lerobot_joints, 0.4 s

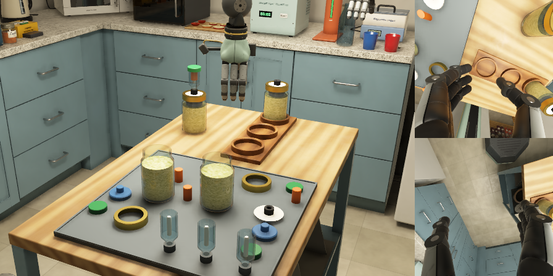R joints -36 135 38 111 -69 29 55, 492 -322 333, 0 0 -100, 0 100 0, 126, tips 0 -75 145, 23 74 147, 0 74 147, -23 74 147. L joints 110 40 -127 84 -67 18 -106, 596 323 192, 0 0 -100, 51 -86 0, 45, tips 0 32 145, 23 -31 147, 0 -30 147, -23 -31 147. Torso joints 841. Base. Camera -106 1401 615, 54 -74 -40, -80 -60 1
{"right_j1.pos": -36.3, "right_j2.pos": 134.5, "right_j3.pos": 37.9, "right_j4.pos": 111.5, "right_j5.pos": -68.8, "right_j6.pos": 28.9, "right_j7.pos": 54.8, "right_grip.pos": 100, "right_thumb_x.pos": 0.0, "right_thumb_y.pos": -75.3, "right_thumb_z.pos": 145.1, "right_index_x.pos": 23.0, "right_index_y.pos": 73.6, "right_index_z.pos": 146.7, "right_middle_x.pos": 0.0, "right_middle_y.pos": 73.6, "right_middle_z.pos": 146.7, "right_ring_x.pos": -23.0, "right_ring_y.pos": 73.6, "right_ring_z.pos": 146.7, "left_j1.pos": 109.9, "left_j2.pos": 39.5, "left_j3.pos": -127.3, "left_j4.pos": 84.1, "left_j5.pos": -67.0, "left_j6.pos": 17.6, "left_j7.pos": -106.2, "left_grip.pos": 36, "left_thumb_x.pos": 0.0, "left_thumb_y.pos": 32.5, "left_thumb_z.pos": 144.9, "left_index_x.pos": 23.0, "left_index_y.pos": -30.6, "left_index_z.pos": 146.6, "left_middle_x.pos": 0.0, "left_middle_y.pos": -30.3, "left_middle_z.pos": 146.8, "left_ring_x.pos": -23.0, "left_ring_y.pos": -30.6, "left_ring_z.pos": 146.9, "t1.pos": 841.1, "forward.pos": 0.0, "left.pos": 0.0, "turn_left.pos": 0.0}

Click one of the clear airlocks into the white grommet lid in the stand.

{"right_j1.pos": -36.3, "right_j2.pos": 134.6, "right_j3.pos": 37.9, "right_j4.pos": 111.4, "right_j5.pos": -68.9, "right_j6.pos": 29.0, "right_j7.pos": 54.8, "right_grip.pos": 100, "right_thumb_x.pos": 0.0, "right_thumb_y.pos": -75.3, "right_thumb_z.pos": 145.1, "right_index_x.pos": 23.0, "right_index_y.pos": 73.6, "right_index_z.pos": 146.8, "right_middle_x.pos": 0.0, "right_middle_y.pos": 73.6, "right_middle_z.pos": 146.8, "right_ring_x.pos": -23.0, "right_ring_y.pos": 73.6, "right_ring_z.pos": 146.8, "left_j1.pos": 110.7, "left_j2.pos": 50.9, "left_j3.pos": -127.1, "left_j4.pos": 83.0, "left_j5.pos": -70.8, "left_j6.pos": 15.3, "left_j7.pos": -102.5, "left_grip.pos": 36, "left_thumb_x.pos": 0.0, "left_thumb_y.pos": 32.2, "left_thumb_z.pos": 145.1, "left_index_x.pos": 23.0, "left_index_y.pos": -30.9, "left_index_z.pos": 146.5, "left_middle_x.pos": 0.0, "left_middle_y.pos": -30.7, "left_middle_z.pos": 146.9, "left_ring_x.pos": -23.0, "left_ring_y.pos": -30.7, "left_ring_z.pos": 147.0, "t1.pos": 840.5, "forward.pos": -0.1, "left.pos": 0.1, "turn_left.pos": 0.0}
